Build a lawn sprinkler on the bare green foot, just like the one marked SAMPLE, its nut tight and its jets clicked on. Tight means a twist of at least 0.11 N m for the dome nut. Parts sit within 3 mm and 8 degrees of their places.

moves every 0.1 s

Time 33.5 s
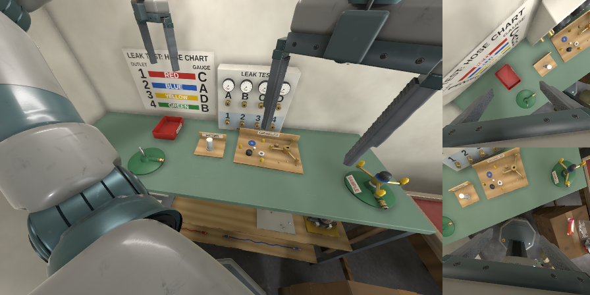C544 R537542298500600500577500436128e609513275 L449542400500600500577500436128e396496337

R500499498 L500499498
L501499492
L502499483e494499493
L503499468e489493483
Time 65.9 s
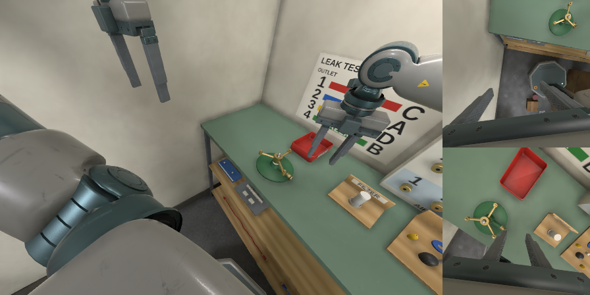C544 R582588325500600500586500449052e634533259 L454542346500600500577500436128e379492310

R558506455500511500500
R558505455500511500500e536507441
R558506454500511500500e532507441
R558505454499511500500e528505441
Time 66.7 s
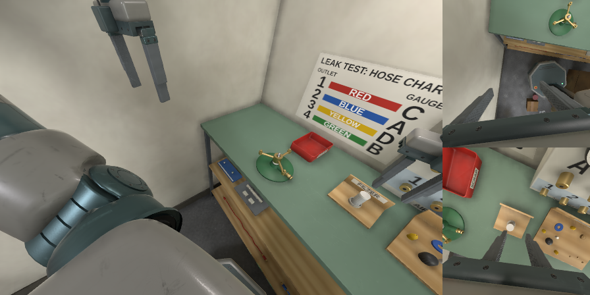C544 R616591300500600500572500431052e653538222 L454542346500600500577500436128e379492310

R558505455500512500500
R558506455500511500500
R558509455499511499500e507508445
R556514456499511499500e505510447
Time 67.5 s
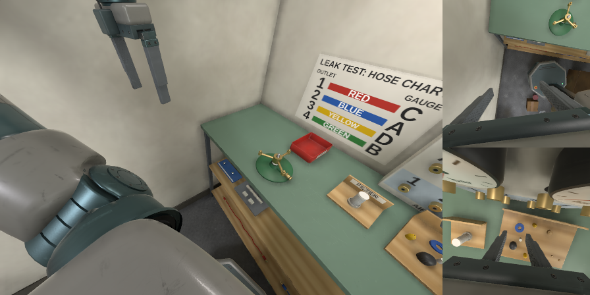C544 R650603275499600500554501416052e658546191 L454543346500600500577500436128e378493311

R506519494
R502510497
hold
R500501499
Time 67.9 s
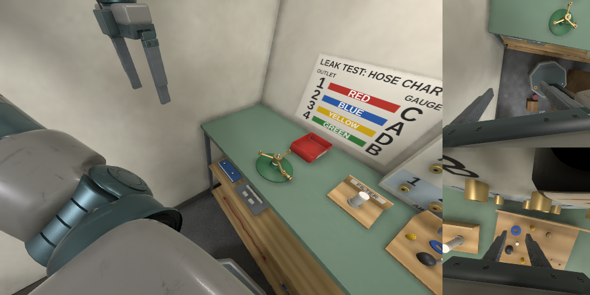C544 R652608274499600500554500416052e658549189 L454543346500600500577500436128e378493311

hold
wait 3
R499499500
R498499501
hold
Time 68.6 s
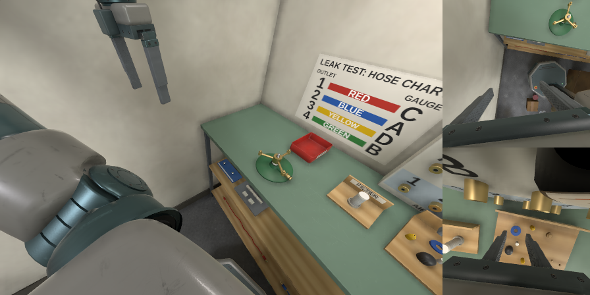C544 R652608274499600500554500416052e658549189 L454543346500600500577500436128e378493311

R499499500
hold
hold
R500507499
R499515499
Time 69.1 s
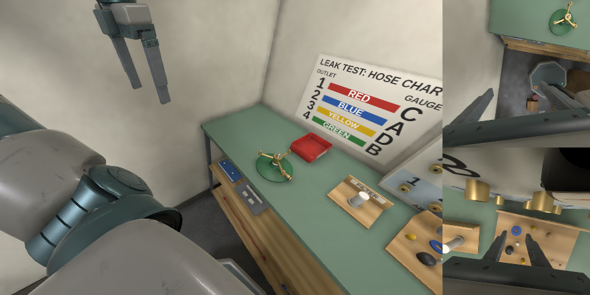C544 R652608274499600500554500416052e658549189 L454543346500600500577500436128e378493311

R499523499
R499526499
R499524499
R500520499
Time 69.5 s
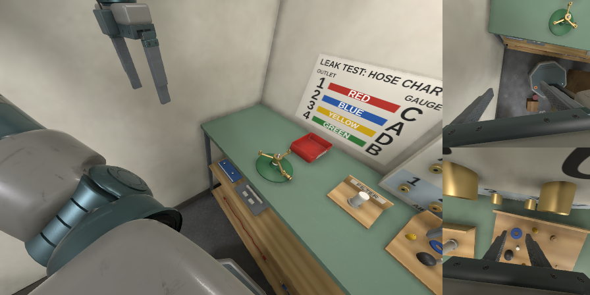C544 R652615274499600500554500416052e658552189 L454543346500600500577500436128e378493311

R500513499
hold
hold
hold
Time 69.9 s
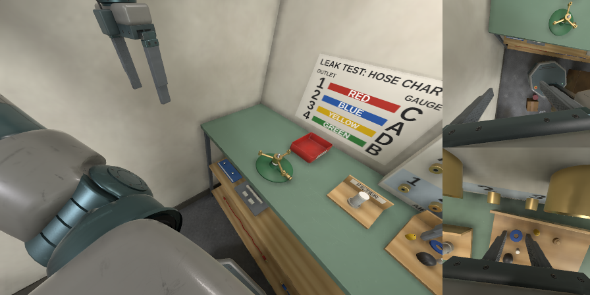C544 R652619274499600500554500416052e658554189 L454543346500600500577500436128e378493311

hold
R499499499500500499460
R499499499500500500460
R500499499500500500466
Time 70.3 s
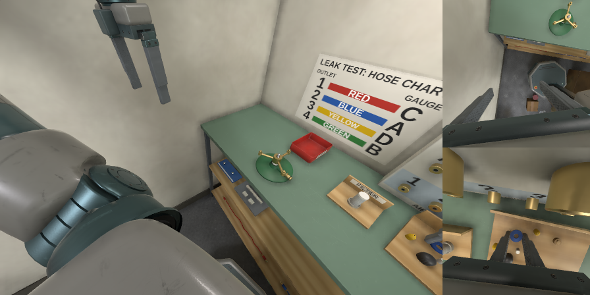C544 R652619274500600500554500416034e658554189 L454543346500600500577500436128e378493311

R500499499
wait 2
R499498500
R500493500
R500486500
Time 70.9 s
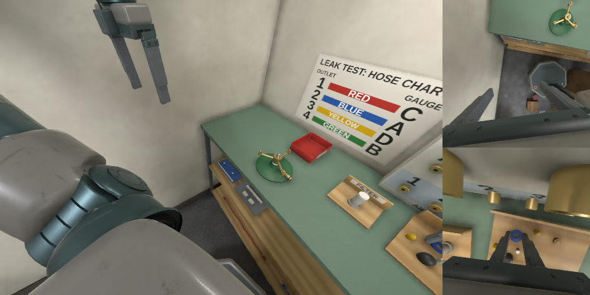C544 R652619274500600500554500416034e658554189 L454543346500600500577500436128e378493311

R500476499
R499470499
R499470499
R499475499
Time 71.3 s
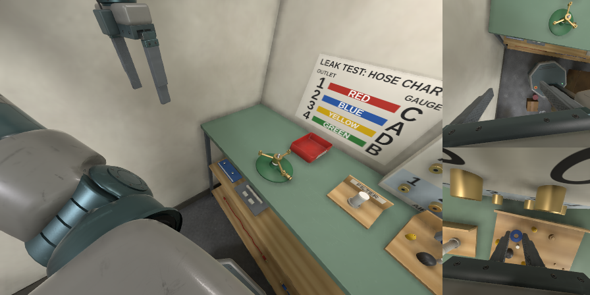C544 R652612274500600500554500416034e658551189 L454543346500600500577500436128e378493311

R499483499
hold
hold
hold
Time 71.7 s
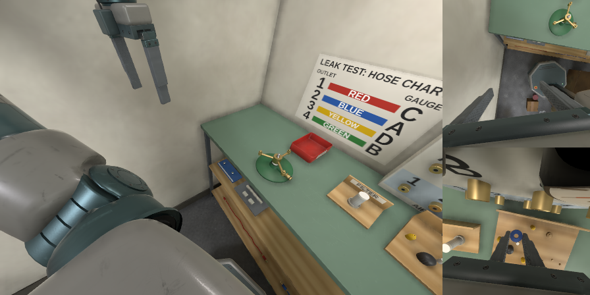C544 R652607274499600500554500416034e658549190 L454543346500600500577500436128e378493311

hold
R499491500
R495482503
R485471510e500486514
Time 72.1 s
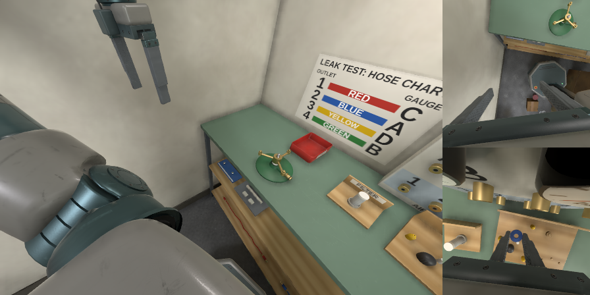C544 R651605274500600500554500416034e658549190 L454543346500600500577500436128e378493311

R473467519e499480527
R460469529e498480539
R451476536
R445483540
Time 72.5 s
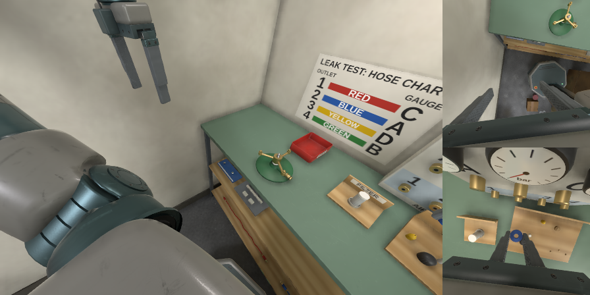C544 R639595283500600500554500416034e658543199 L454543346500600500577500436128e378492310

R442488542
R441491543
R440493543
R440493543
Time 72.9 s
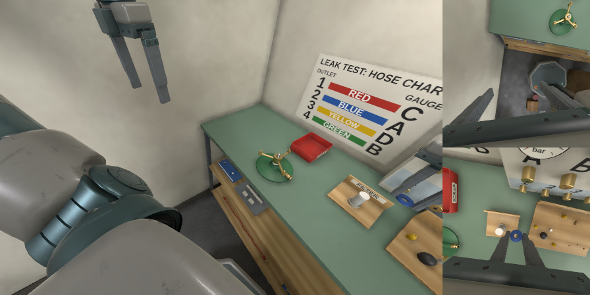C544 R621592297500600500554500416034e655540218 L454543346500600500577500436128e378492310

R440493543e480488561
R440493543e476488562
R440493543
R440493542
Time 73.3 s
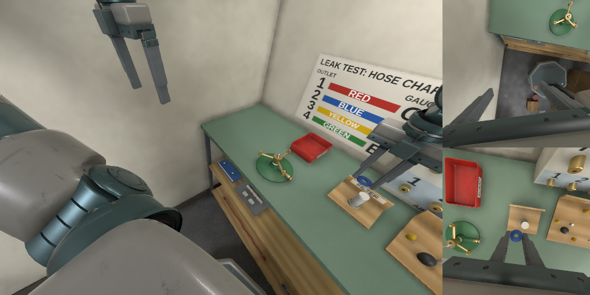C544 R603591310500600499554499416034e648537237 L454543346500600500577500436128e378493310

R441493542
R441493542
R441493543
R441493543
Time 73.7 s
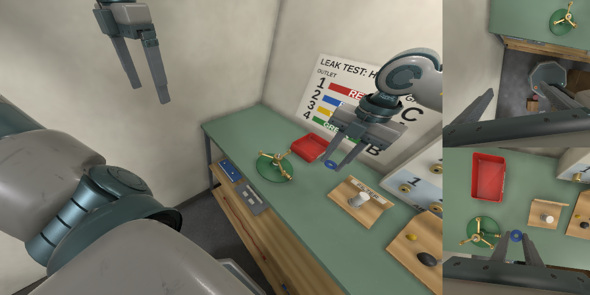C544 R585589324500600499554499416034e637534255 L454543346500600500577500436128e378493310

R440493543
R441494542
R442497541
R448508537
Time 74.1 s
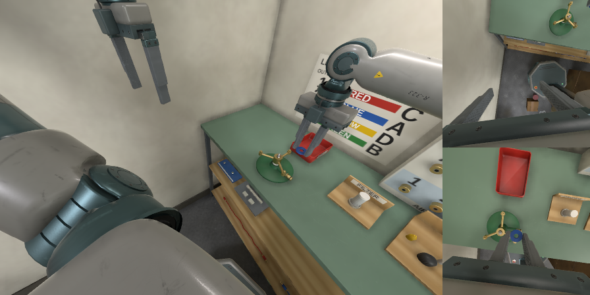C544 R566587337500600499554499416034e622532271 L454543346500600500577500436128e379492310

R456519531
R470527521
R484527511
R493519504
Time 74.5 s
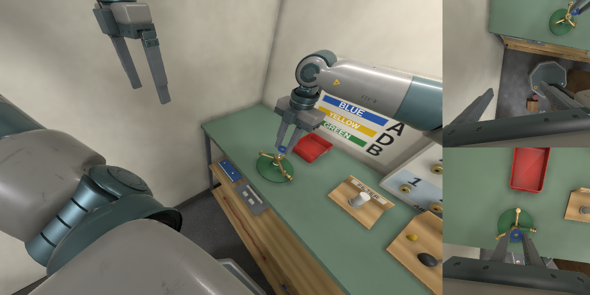C544 R557594344500600499554499416034e613536280 L454543346500600500577500436128e379492310

hold
hold
hold
hold
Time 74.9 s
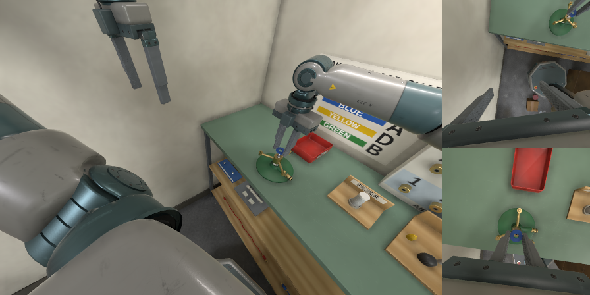C544 R557597345500600500554500416034e612537280 L454543346500600500577500436128e379492310

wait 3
R501499498
hold
R501499497
hold
hold
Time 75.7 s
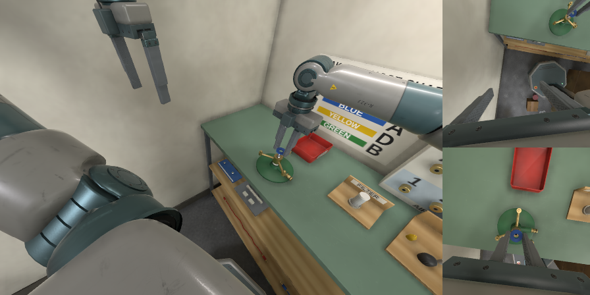C544 R557597344500600500554500416034e613537280 L454543346500600500577500436128e379492310

hold
hold
R499502499
R499506500
R499510500e498503502
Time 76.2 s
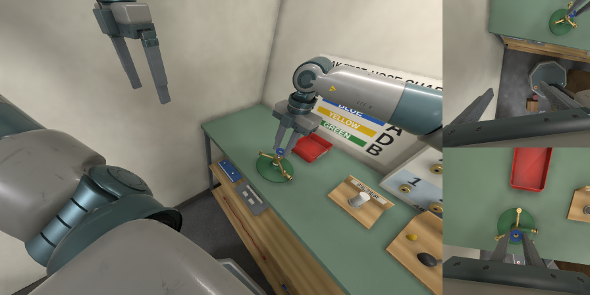C544 R557598344500600500554500416034e613538280 L454543346500600500577500436128e379492310

R500512499
R500512499
R500512498
R500511499
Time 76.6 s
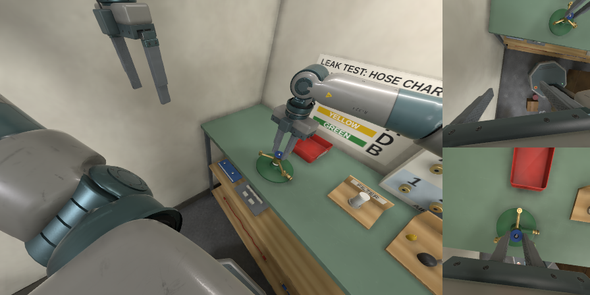C544 R557602344500600500554500416034e613539280 L454543346500600500577500436128e379492310

R500509499
R500506499
hold
hold
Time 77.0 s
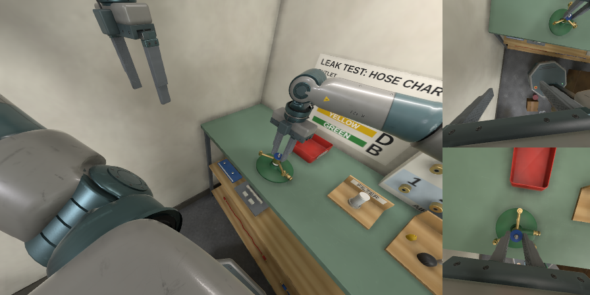C544 R557604344500600500554500416034e613541280 L454543346500600500577500436128e379492310

hold
hold
R500499499500500500515
R500499499500500500511
hold
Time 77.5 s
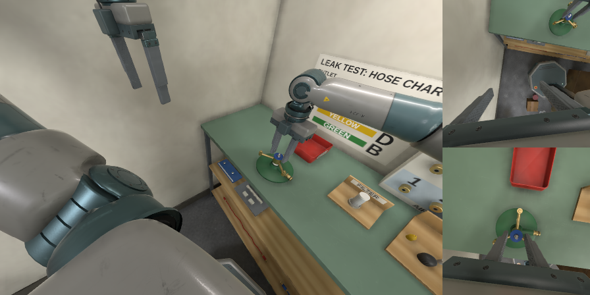C544 R557604345500600500554500416045e613541280 L454543346500600500577500436128e379492310

hold
R500495498
R500486498
R502473496
R506459493
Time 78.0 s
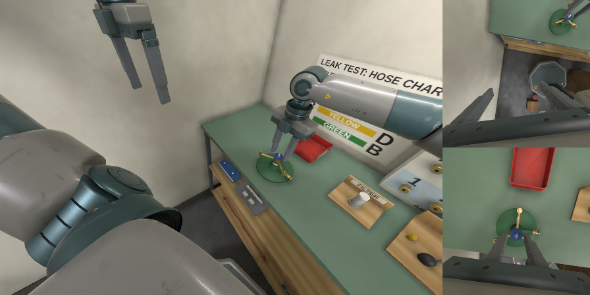C544 R556601344500600500554500416045e613539280 L454543346500600500577500436128e379492310

R516454484
R528459471
R540472460
R547486452
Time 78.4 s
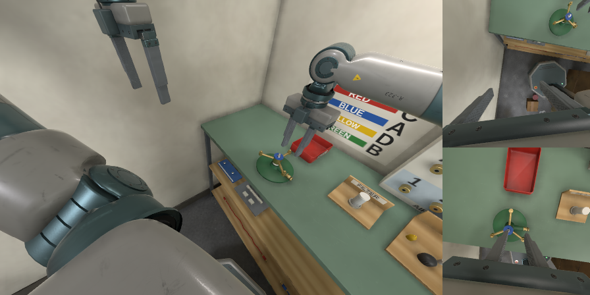C544 R562590339500600500554500416045e620532274 L454543346500600500577500436128e379492310

R551497449
R552502447
R552505447
R552506447
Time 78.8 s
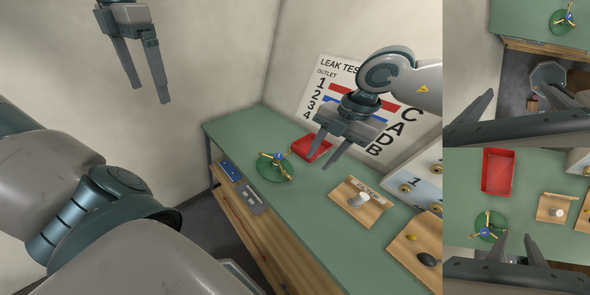C544 R577588324500600501554501416045e634533258 L454543346500600500577500436128e378493310

R552507447
R552507447e535507441
R551506447
R551505447
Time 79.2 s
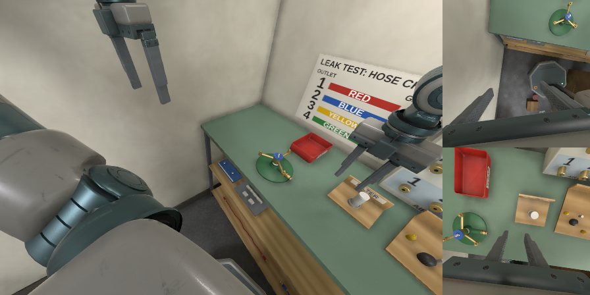C544 R595591307500600501554501416045e647536240 L454543346500600500577500436128e378493310

R551505446
R552506447
R552506447
R552506447e515508431
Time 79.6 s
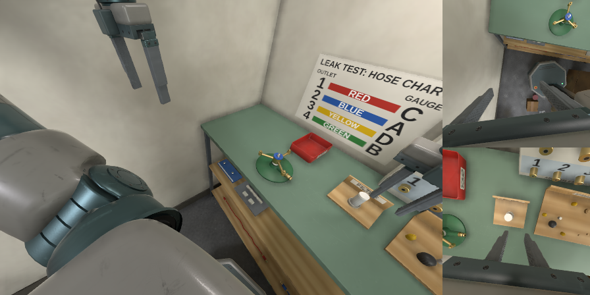C544 R611593291499600501554501416045e655540219 L454543346500600500577500436128e378493310

R552508447
R551511447
R547518452
R540527458
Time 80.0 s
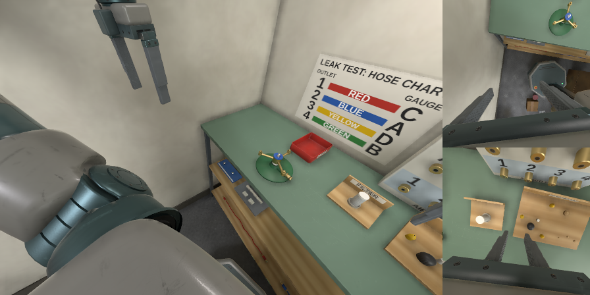C544 R627596275499600500554501416045e658543197 L454543346500600500577500436128e378493311

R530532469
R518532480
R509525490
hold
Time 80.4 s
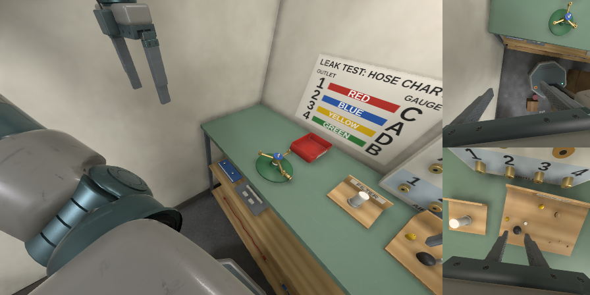C544 R635605268499600500554501416045e658549186 L454543346500600500577500436128e378493311

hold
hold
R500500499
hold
